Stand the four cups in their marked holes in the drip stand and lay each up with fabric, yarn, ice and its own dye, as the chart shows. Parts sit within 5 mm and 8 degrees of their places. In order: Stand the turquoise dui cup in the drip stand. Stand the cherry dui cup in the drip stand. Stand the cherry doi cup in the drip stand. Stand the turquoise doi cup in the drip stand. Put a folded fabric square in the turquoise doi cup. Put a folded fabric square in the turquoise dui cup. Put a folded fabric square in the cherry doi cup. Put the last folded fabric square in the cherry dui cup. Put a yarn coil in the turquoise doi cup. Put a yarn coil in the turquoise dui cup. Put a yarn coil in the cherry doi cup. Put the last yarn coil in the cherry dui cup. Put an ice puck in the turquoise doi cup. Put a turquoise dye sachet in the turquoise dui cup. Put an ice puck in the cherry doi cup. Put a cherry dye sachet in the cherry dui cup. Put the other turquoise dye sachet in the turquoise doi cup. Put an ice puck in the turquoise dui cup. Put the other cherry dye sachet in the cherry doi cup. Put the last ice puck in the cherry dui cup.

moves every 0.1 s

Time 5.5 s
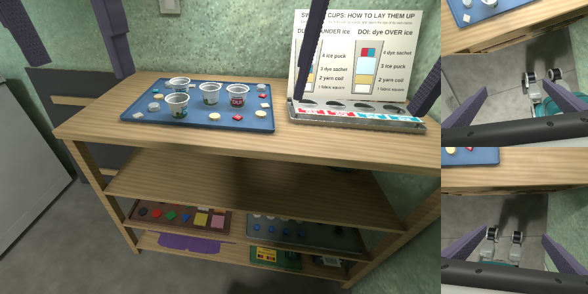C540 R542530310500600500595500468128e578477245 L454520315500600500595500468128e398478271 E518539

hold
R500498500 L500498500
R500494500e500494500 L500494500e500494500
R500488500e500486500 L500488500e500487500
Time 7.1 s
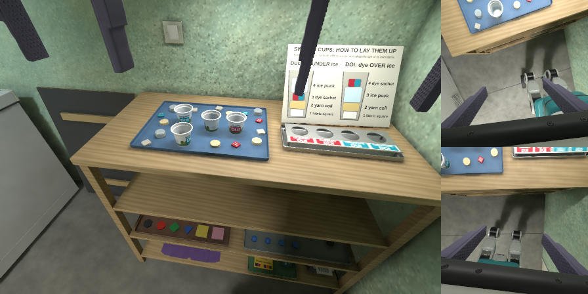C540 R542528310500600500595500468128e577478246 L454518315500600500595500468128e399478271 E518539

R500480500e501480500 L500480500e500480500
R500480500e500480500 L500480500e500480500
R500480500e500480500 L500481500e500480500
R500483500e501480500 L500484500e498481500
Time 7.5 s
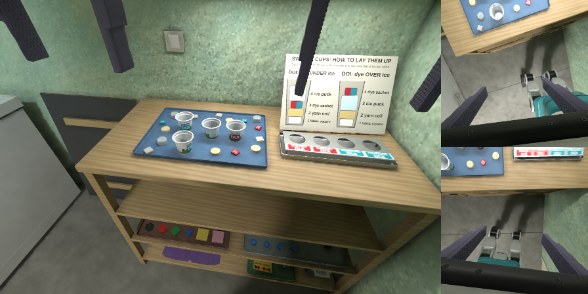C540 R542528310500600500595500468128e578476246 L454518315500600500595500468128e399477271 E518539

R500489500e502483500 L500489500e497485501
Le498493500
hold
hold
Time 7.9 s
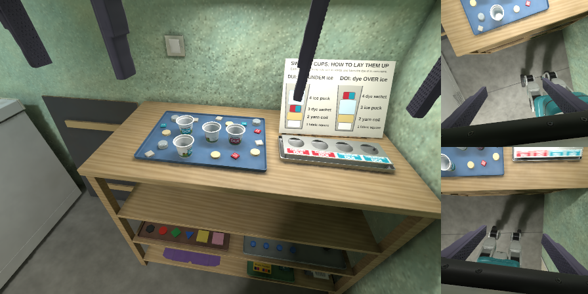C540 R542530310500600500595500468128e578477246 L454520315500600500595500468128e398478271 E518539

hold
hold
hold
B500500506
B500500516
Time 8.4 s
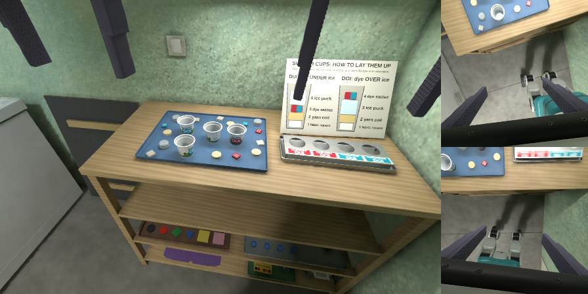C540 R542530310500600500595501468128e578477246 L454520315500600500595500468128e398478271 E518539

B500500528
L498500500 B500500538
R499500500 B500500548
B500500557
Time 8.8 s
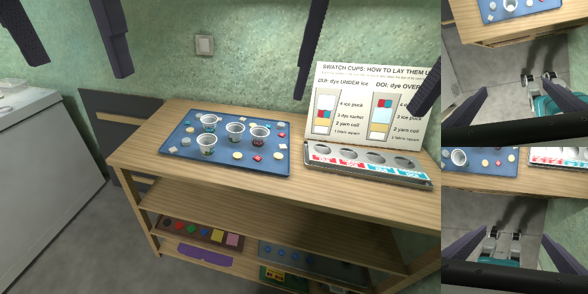C540 R542530310500600500595500468128e579477244 L453520315500600500595500468128e399478273 E518539

R499500500 B500500565
B500500570
R499499501 B500500574
B500500577
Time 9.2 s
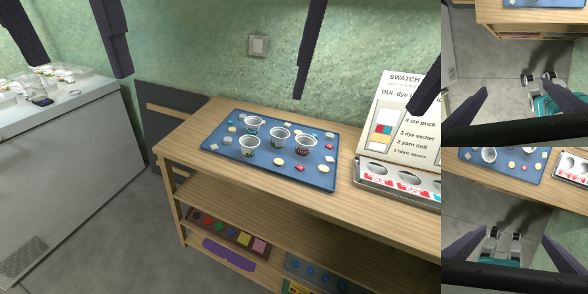C540 R542530310500600500595500468128e579477243 L453520315500600500595500468128e400478273 E518539

B500500578
B500500577
R500500499 B500500574
B500500570
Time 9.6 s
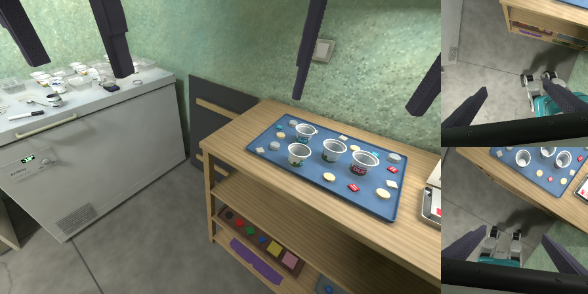C540 R541530310500600500595500468128e579477244 L453520315500600500595500468128e400478273 E518539

B500500564
B500500557
B500500548
R501500500 B500500538
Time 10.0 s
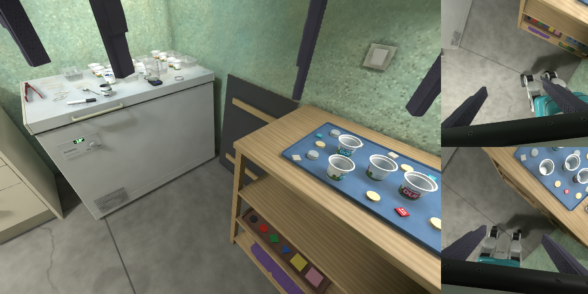C540 R542530310500600500595500468128e578477245 L453520315500600500595500468128e399478272 E518539

B500500528
B500500516
R501500500 L501500500 B501500506
B507500500
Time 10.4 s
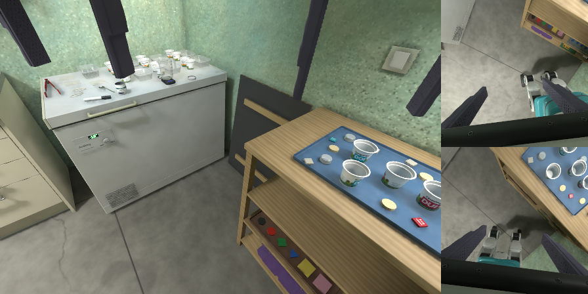C539 R542530310500600500595500468128e578477246 L453520315500600500595500468128e398478271 E518539

B518500500
B530500500
R501502503 L501501504 B540500501
B549500501
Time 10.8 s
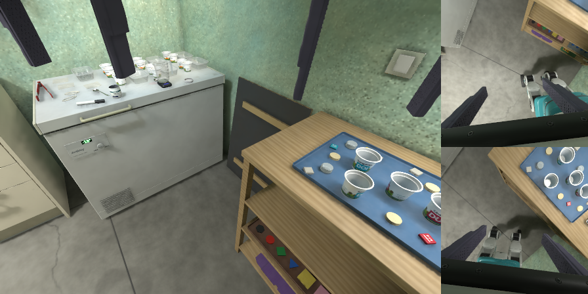C539 R542530310500600500595500468128e577477243 L454520315500600500595500468128e397478268 E518539

B556500501
B561500500
B564500501
B565500501
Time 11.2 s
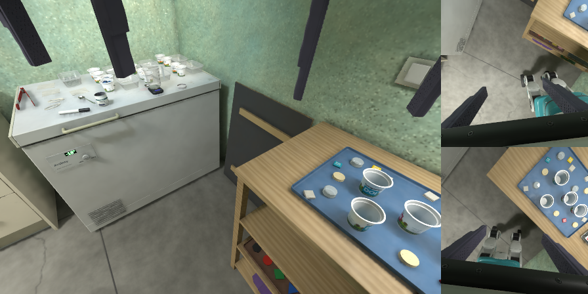C540 R542530310500600500595500468128e577477242 L454520315500600500595500468128e397478267 E518539

B565500501
B562500500
B558500501
B551500501
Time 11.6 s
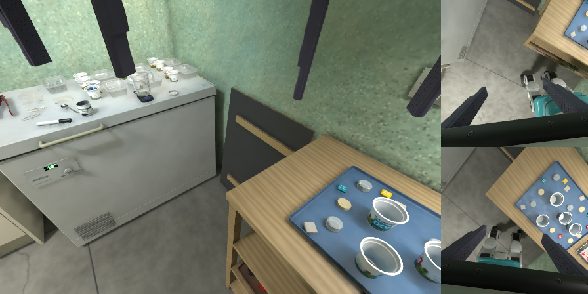C540 R542530310500600500595500468128e577477242 L454520315500600500595500468128e397478268 E518539

B543500500
B534500500
B524500500
B513500500
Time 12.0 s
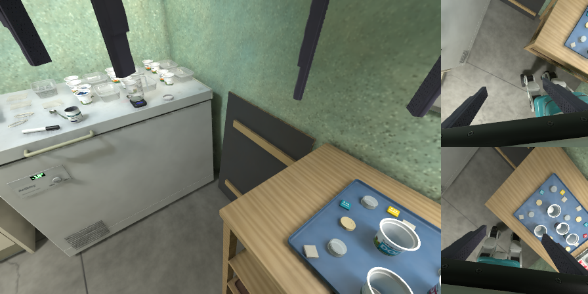C540 R542530310499600500595500468128e578477245 L454520315500600500595500468128e398478270 E518539

B503500496
B499500482
R500499498 B499500464
R502500500 L502500500 B500500450
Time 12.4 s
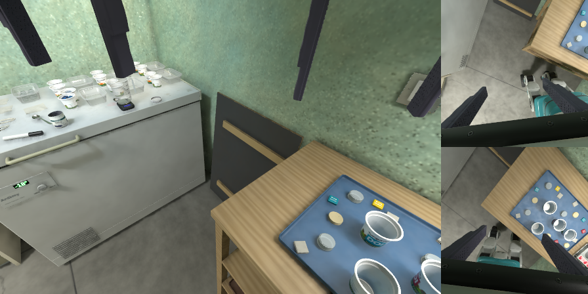C539 R542530310500600500595500468128e578477246 L454520315500600500595500468128e399478271 E518539

B501500442
R501500500 L501500500 B501500442
B500500449
B500500463
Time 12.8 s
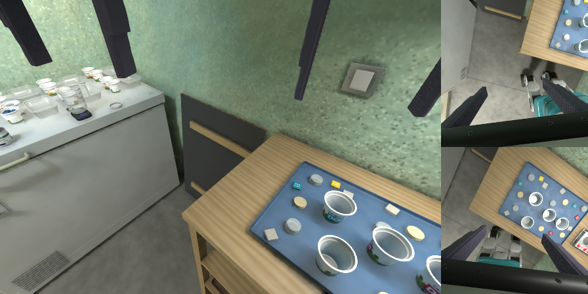C540 R542530310499600500595501468128e578477247 L454520315500600500595500468128e398477270 E518539

B500500481
hold
R498500500 L498500500
hold
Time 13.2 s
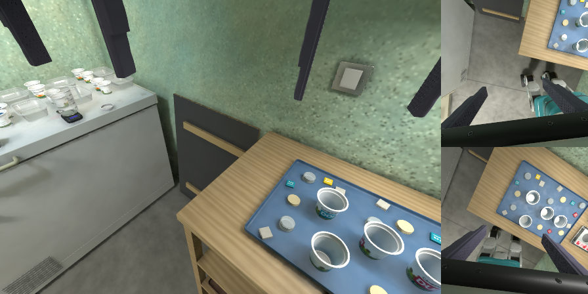C540 R542530310500600500595500468128e578477245 L454520315500600500595500468128e399478271 E518539

hold
hold
E496500
E477502
E447504
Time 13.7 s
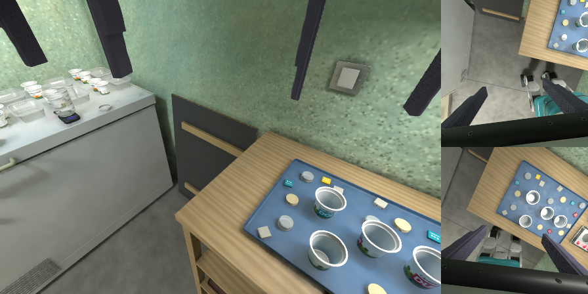C540 R540530311500600500595500470128e578477248 L451520314500600500596500470128e397478268 E517539

E413507
E387509
E375510
E380509
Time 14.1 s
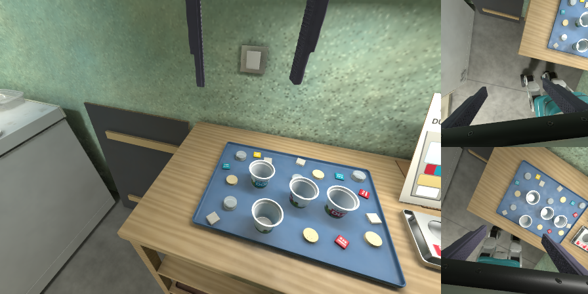C542 R502529321500600500599500513128e563476279 L420519288500600500599500513128e390477223 E492541

E401507
E436505
hold
hold
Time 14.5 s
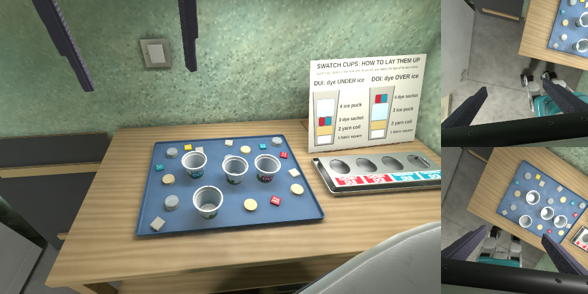C543 R470528318500600500589500545128e542475299 L405519258500600500589500545128e398476188 E473543

hold
hold
hold
hold
R495503495497502503460
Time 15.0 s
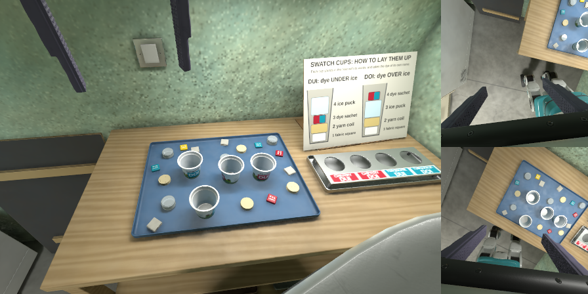C543 R469528317499600499589501546128e541475299 L405519257500600500588500547128e399476186 E472543

R489507490494505506460
R482510483490509509460
R476511476485512512467
R470508468479517514500e511509513
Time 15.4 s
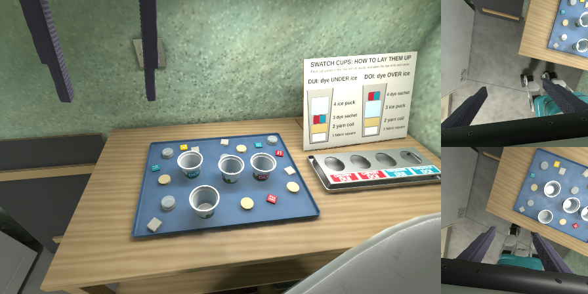C543 R460533308483597483593522530087e544478303 L405519257500600500588500547128e399476186 E472543

R465503463474521515500e514511514
R463495461469525515500e515513516
R463487462465528513500e517515516
R465479467463529510500e516515515
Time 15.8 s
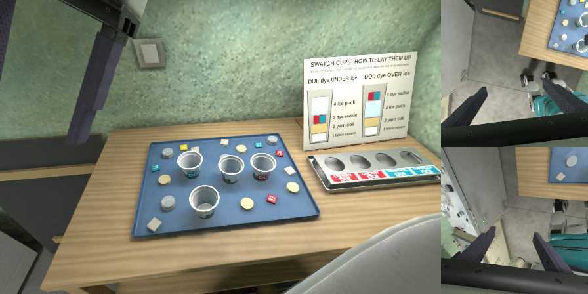C543 R444530292452575454588542478087e549483309 L405519257500600500588500547128e399476186 E472543

R468473474462528508500e515515514
R471470483460527505500e514514512
R474468492459527503500
R477469501459526501500
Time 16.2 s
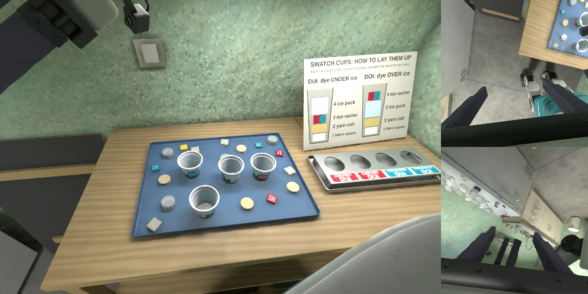C543 R432517286427540445565517426087e555489314 L405519257500600500588500547128e399476186 E472543

R480470508458524499500
R483473515458523497500
R485477522458522496500e510513508
R488482527457521496500e510515509
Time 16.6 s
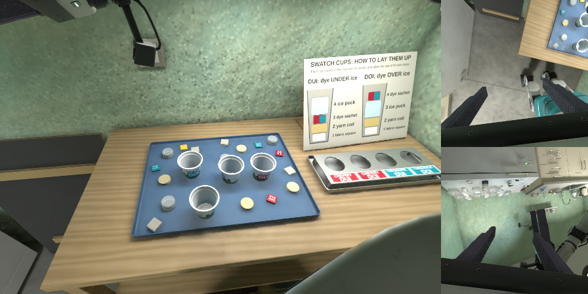C543 R425506294411512457536461415087e560495318 L405519257500600500588500547128e399476186 E472543

R490489532457521496500e509518510
R492496537458521495500e508522511
R494501539458520494500
R497508540457519494500
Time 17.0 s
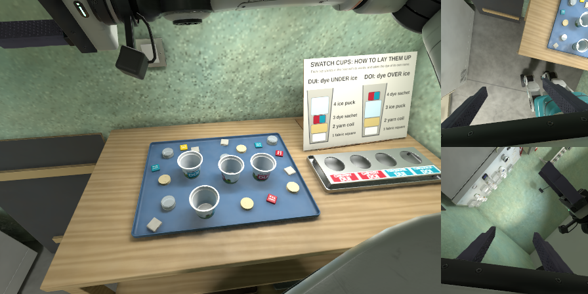C543 R422505310401500483509413451087e563503323 L405519257500600500588500547128e399476186 E472543

R500515541457519494500
R503523540457519494500
R506530540458520493500
R509537538458521493500
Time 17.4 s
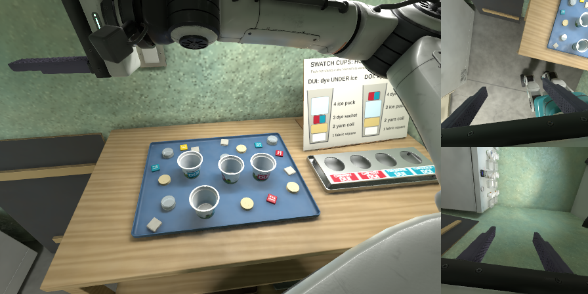C543 R424516327401508511493401514087e564520328 L405519257500600500588500547128e399476186 E472543

R512541534458522493500
R516547530459522492500e499518502
R520552525460523492500e501512501
R524557519460524491500e502511501
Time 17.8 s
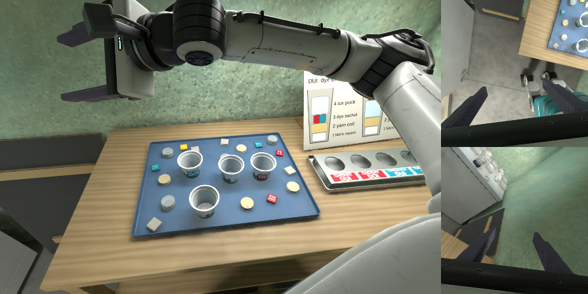C543 R431537339410532531499430571087e564530330 L405518257500600500588500547128e399476186 E472543

R528560513460525490500e501510501
R533561506462526489500e498506500
R537561499463528487500
R541560492465529485500
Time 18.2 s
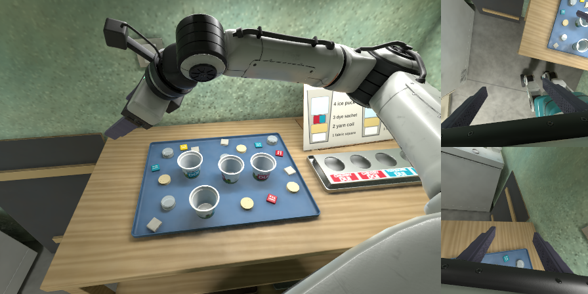C543 R446564341433565535526477594087e565534330 L405519257500600500588500547128e399476186 E472543

R545558485466529484500
R549554478468529482500e497502500 Le500500499
R552548474471529480500e496501501
R551538471475528479500e495500501 Le500500500
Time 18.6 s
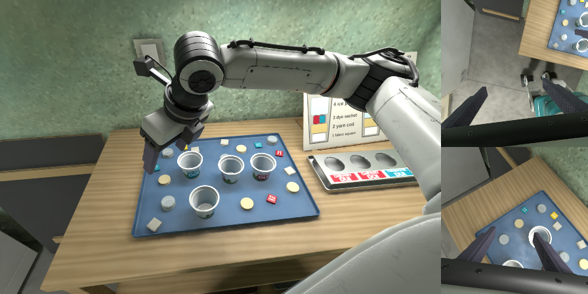C543 R468586331466592520563506577087e564537330 L405519257500600500588500547128e399476186 E472543

R548530470479525480500e494500501
R541520474483520482500
R534513478487516484500
R525508483491511487500
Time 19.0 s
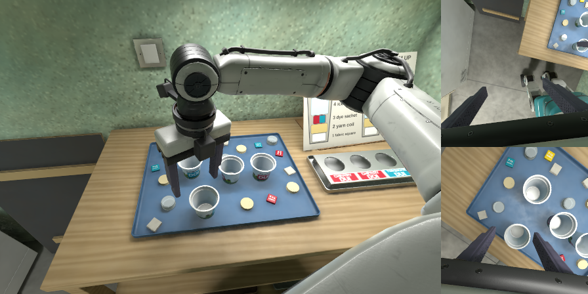C543 R483594321492600505583504556087e562537330 L405519257500600500588500547128e399476186 E472543

R517504488494507491500
R508501494
hold
R500500500
hold
R500501500
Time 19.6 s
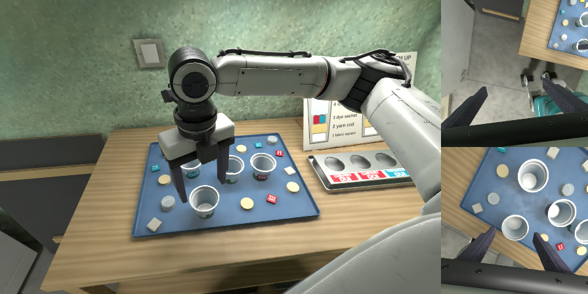C543 R488595318500600500586500551087e562537330 L405519257500600500588500547128e399476186 E472543

R500504501
R500509501
R500516501
R501522501
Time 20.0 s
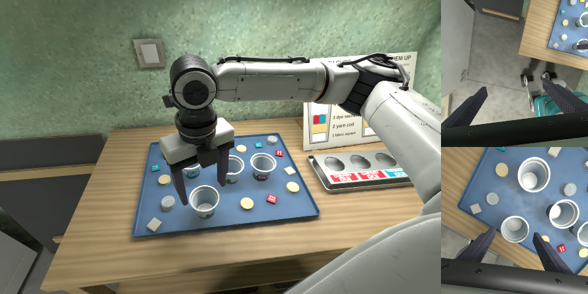C543 R488598318500600500586500551087e562539330 L405519257500600500588500547128e399476186 E472543

R501523501
R500521500
R499515500
R500509500
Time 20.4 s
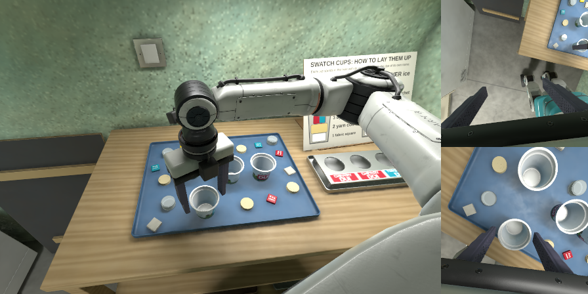C543 R488608318500600500586500551087e562543330 L405519257500600500588500547128e399476186 E472543

R500504500
hold
R500500500
R500500500500500500497
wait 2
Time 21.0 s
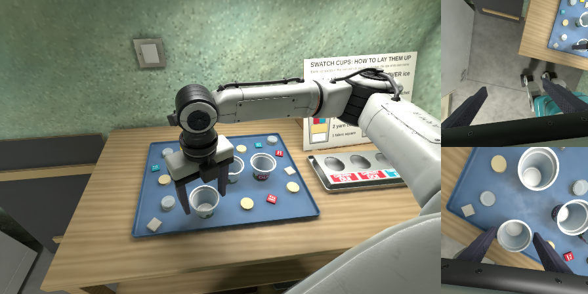C543 R488609318500600500586500551087e563544330 L405519257500600500588500547128e399476186 E472543

hold
R500500500500500500497
hold
R500500500500500500497
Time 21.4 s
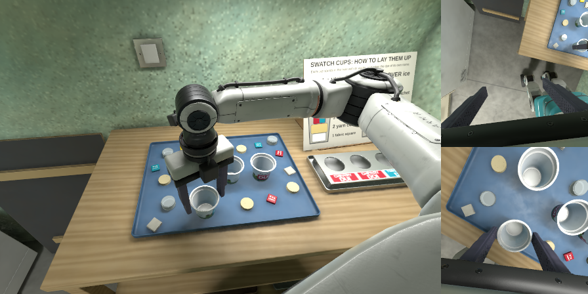C543 R488609318500600500586500551081e563544330 L405519257500600500588500547128e399476186 E472543

hold
R500500500500500500497
hold
R500500500500500500497
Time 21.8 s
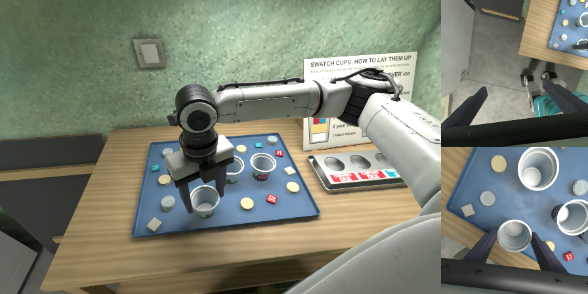C543 R488609318500600500586500551074e563544330 L405519257500600500588500547128e399476186 E472543

hold
hold
hold
R501494500
R502487501
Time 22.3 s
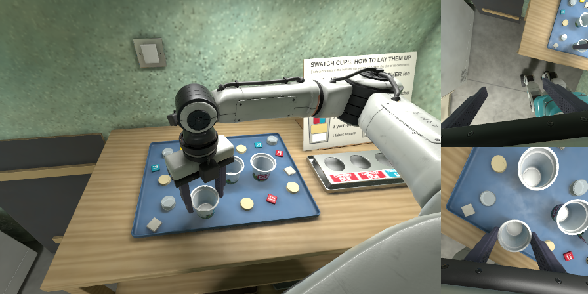C543 R488608318500600500586500551072e563544330 L405519257500600500588500547128e399476186 E472543

R507478503500502500500e506487500
R516471504500504499500e513484499
R529468508500507500500e529483496
R542470512500511500500
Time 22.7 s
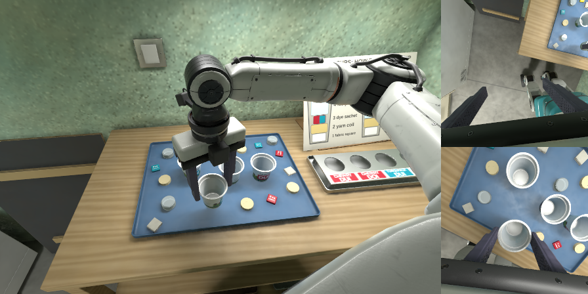C543 R496596320500600500589500546072e570537329 L405519257500600500588500547128e399476186 E472543

R552475515500515500500
R558480516499517499500
R561486516499518499500
R561490517500518499500
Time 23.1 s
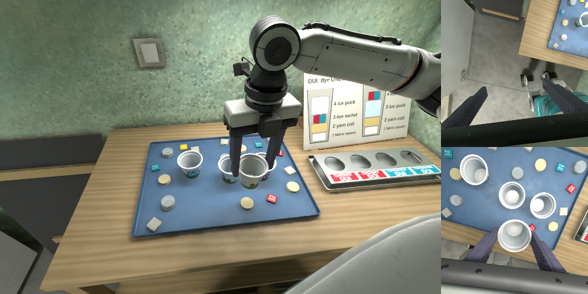C543 R520587327499600500597501523072e593534320 L405518257500600500588500547128e399476186 E472543

R562493517500519499500
R562495517500521499500
R563498517500521499500
R562500518500521499500
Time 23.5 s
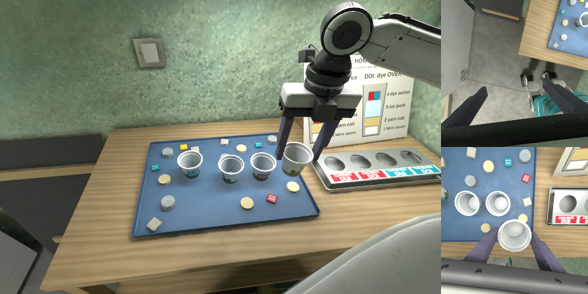C543 R547585334499600500600501492072e613535303 L405518257500600500588500547128e399476186 E472543

R562501518500521499500
R562501518500521499500
R562503517500521499500
R562504517500521499500
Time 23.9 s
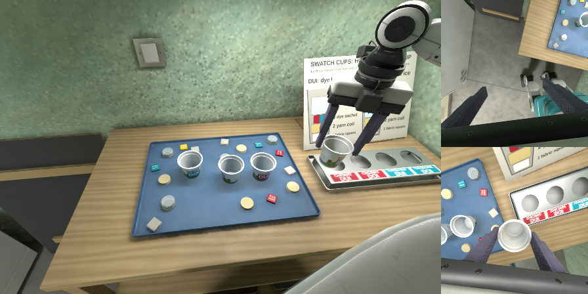C543 R574585342499600500592500461072e623535287 L405518257500600500588500547128e399476186 E472543

R562505518500520499500
R561506517501520499500e507502484 Le500499500
R562507517501519499500e504503489
R561508518500517499500
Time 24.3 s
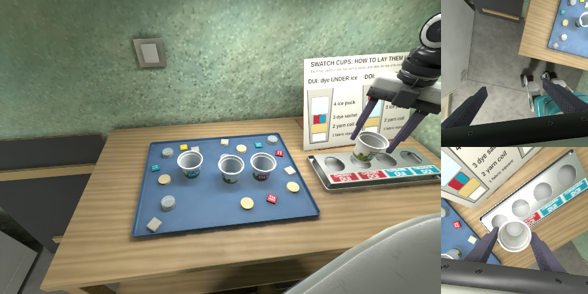C543 R601588349499600500576500436072e626535280 L405518257500600500588500547128e399476186 E472543

R557509516500515499500
R551508515501513499500
R543508513501510499500
R533507511501507499500
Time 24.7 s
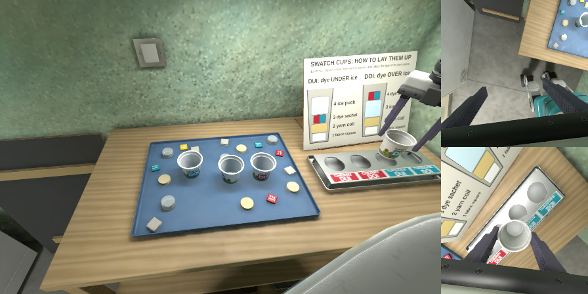C543 R624591355499600499562500422072e626535281 L405518257500600500588500547128e399476186 E472543

R522506508
R513505505
R506503503
R502501501500500499500
